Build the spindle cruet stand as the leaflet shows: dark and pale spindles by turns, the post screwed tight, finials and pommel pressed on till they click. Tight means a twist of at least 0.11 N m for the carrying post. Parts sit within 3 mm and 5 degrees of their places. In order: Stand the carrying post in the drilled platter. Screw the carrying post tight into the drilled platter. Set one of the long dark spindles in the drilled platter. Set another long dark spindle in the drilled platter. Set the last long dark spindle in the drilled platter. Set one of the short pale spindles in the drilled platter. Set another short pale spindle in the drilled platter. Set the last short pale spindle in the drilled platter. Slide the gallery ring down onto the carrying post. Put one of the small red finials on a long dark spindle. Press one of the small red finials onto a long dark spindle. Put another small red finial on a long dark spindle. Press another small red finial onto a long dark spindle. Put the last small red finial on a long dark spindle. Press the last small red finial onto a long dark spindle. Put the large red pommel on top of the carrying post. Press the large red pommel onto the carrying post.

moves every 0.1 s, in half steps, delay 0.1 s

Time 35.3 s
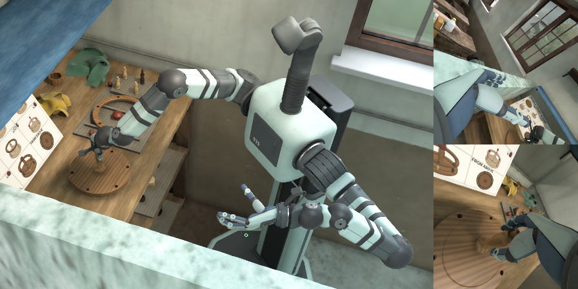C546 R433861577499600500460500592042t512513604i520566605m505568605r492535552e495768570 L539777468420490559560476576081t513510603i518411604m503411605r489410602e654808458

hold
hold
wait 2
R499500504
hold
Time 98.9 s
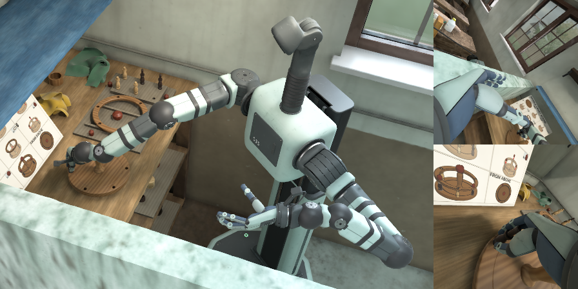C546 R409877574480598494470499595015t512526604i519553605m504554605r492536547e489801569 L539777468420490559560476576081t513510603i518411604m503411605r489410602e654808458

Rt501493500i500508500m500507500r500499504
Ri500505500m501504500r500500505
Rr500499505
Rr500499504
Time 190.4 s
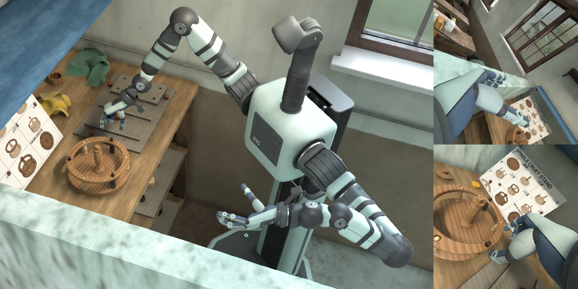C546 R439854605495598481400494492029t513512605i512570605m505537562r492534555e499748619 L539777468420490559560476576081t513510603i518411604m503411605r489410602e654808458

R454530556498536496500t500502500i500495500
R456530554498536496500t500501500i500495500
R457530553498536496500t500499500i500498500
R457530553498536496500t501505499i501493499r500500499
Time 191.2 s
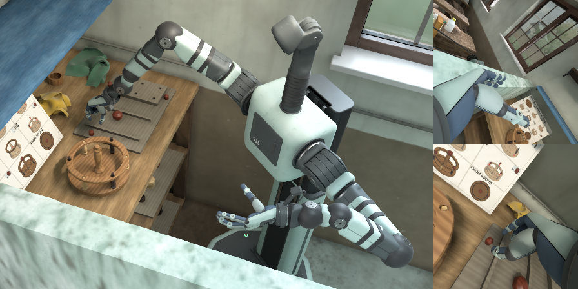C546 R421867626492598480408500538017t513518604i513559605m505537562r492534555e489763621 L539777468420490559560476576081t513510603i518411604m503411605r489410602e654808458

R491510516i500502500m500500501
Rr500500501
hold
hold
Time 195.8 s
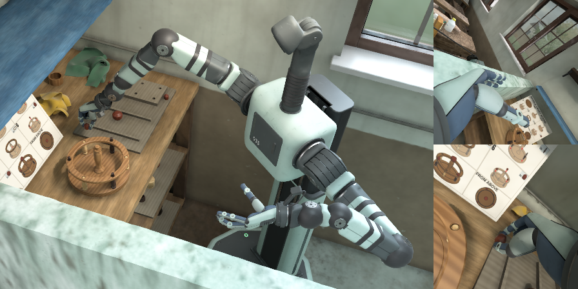C546 R416865614492598481408500539007t513526604i514553606m505538553r492536547e487763613 L539777468420490559560476576081t513510603i518411604m503411605r489410602e654808458

R486452414
R485458413501500501500
R486466414
R489476417
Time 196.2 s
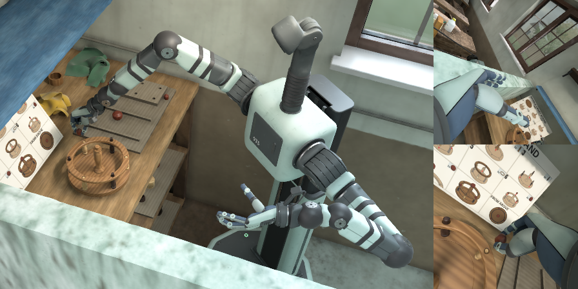C546 R412856595492598481408500539007t513526604i514553606m505538553r492536547e489759602 L539777468420490559560476576081t513510603i518411604m503411605r489410602e654808458

R488490424500498500500
R490502437
R492508452
R494508465
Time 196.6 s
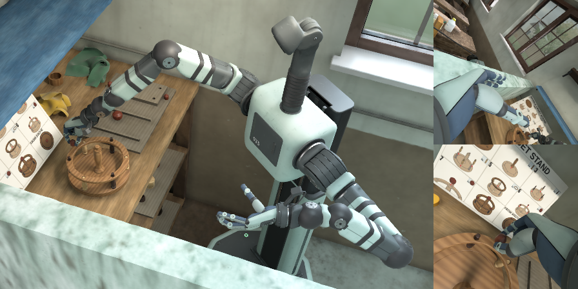C546 R410856581492598481407500538007t513526604i514553606m505538553r492536547e489762593 L539777468420490559560476576081t513510603i518411604m503411605r489410602e654808458

R499504483
R501500496
hold
hold
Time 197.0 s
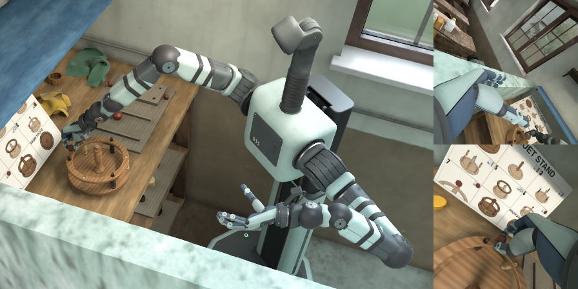C546 R410856578492598481407500538007t513526604i514553606m505538553r492536547e489763591 L539777468420490559560476576081t513510603i518411604m503411605r489410602e654808458

hold
hold
R496508483
R493518469
R495518476
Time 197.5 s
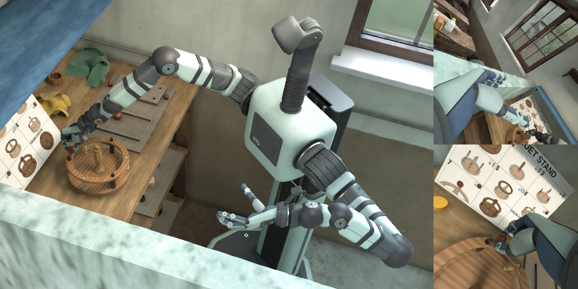C546 R409858575492598481407500538007t513526604i514553606m505538553r492536547e488765589 L539777468420490559560476576081t513510603i518411604m503411605r489410602e654808458

R498512493
R499508501
R499506504
R497506506
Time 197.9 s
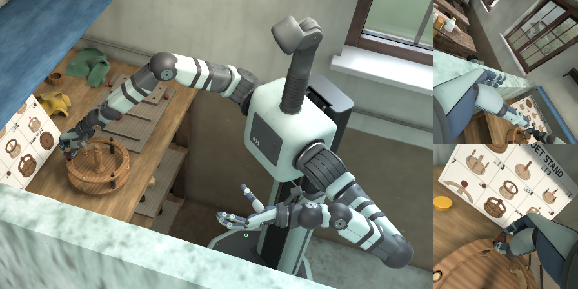C546 R408861574492598481407500538007t513526604i514553606m505538553r492536547e487767588 L539777468420490559560476576081t513510603i518411604m503411605r489410602e654808458

R499506504
R500506503
R501506501
hold
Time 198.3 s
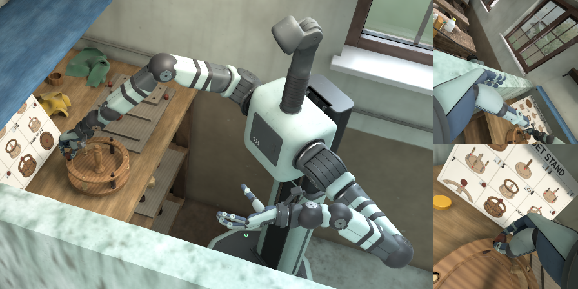C546 R408862574492598481407500538007t513526604i514553606m505538553r492536547e487768588 L539777468420489559560476576081t513510603i518411604m503411605r489410602e654808458

hold
R501500501
hold
Rt502513496i501487495
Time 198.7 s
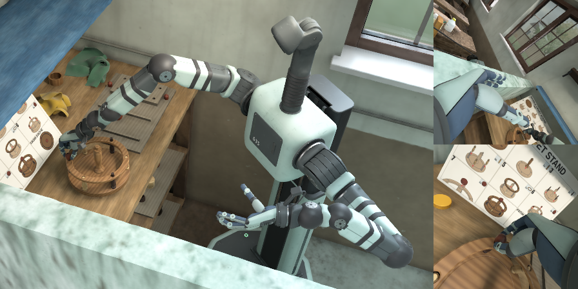C546 R408863574492598481407500538007t513526604i514553606m505538553r492536547e487769588 L539777468420490559560476576081t513510603i518411604m503411605r489410602e654808458

R501504501t502518494i502482493
R501510501t502514495i502486495
Rt500505499i501496499
R500502503t500499500i501501500
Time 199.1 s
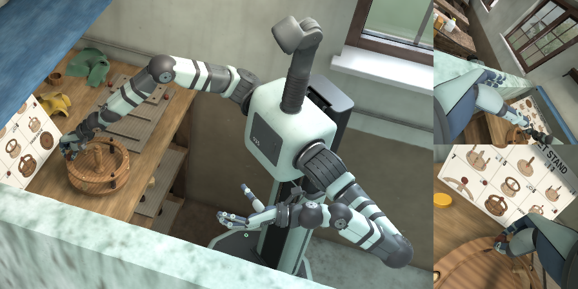C546 R408864574493598481407500538007t513525604i513553605m505538553r492536547e487770588 L539777468420490559560476576081t513510603i518411604m503411605r489410602e654808458

hold
Rt500499500i500501500
Rt500499500i500501500
Rt500497500i500503500
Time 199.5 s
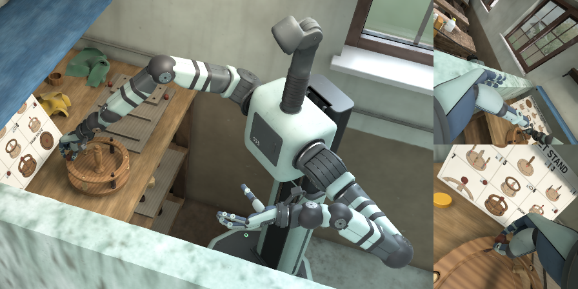C546 R408864574492598481407500538010t513523604i513555605m505538553r492536547e486770588 L539777468420490559560476576081t513510603i518411604m503411605r489410602e654808458

Rt500496500i500503500
Rt500498500i500503500m500500501r500500501
Rm500499504r500499504
Ri499501500m500498506r500498505
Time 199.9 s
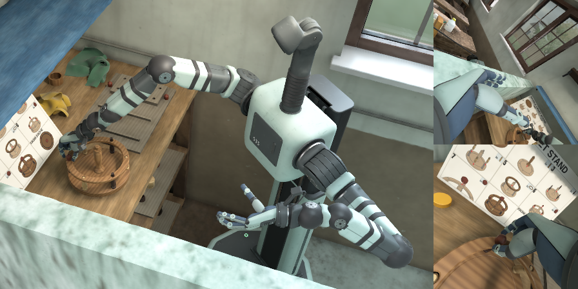C546 R408864574492598481407500538014t513521604i513558605m505537554r492536548e486770588 L539777468420490559560476576081t513510603i518411604m503411605r489410602e654808458

R501488501m500499506r500498506
R502476504t500502500i499498500m500500506r500499505
R502470504t500505500i500495500
R502472504i500494500
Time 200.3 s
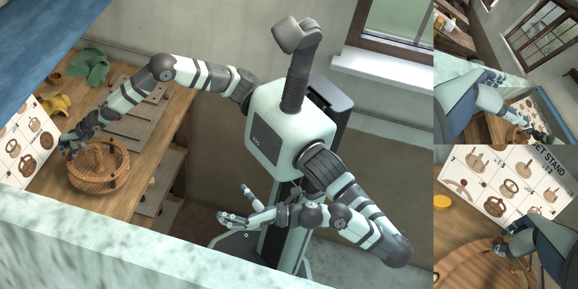C546 R408860574492598481407500538011t513523604i513557606m505536562r492534555e487767588 L539777468420490559560476576081t513510603i518411604m503411605r489410602e654808458

R500482503t500504500i501494500r500500501
Rt500504500i501494500
R500500503t500504500i501494500
R501502501t499504500i500494500
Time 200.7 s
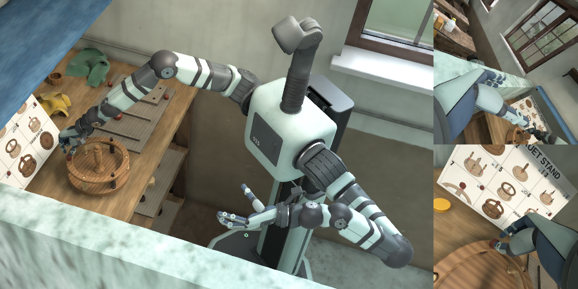C546 R408858574492598481407500538002t513528605i514549606m505536563r492534555e488766589 L539777468420490559560476576081t513510603i518411604m503411605r489410602e654808458

Rt499504500i500494500
R501500501t500505500i501494499
R501504501t500505500
R501510501t500505500
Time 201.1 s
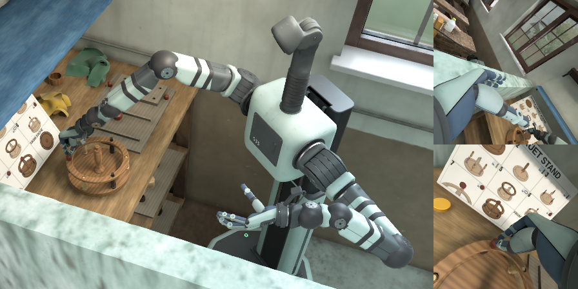C546 R408859574492598481407500538000t512532605i514543605m505536563r492534556e488766589 L539777468420490559560476576081t513510603i518411604m503411605r489410602e654808458

R501514501t500504499i500496499
R502518504t501507497i501492497m500500498r500500498
R502522504m500500497
R502524504r500500498
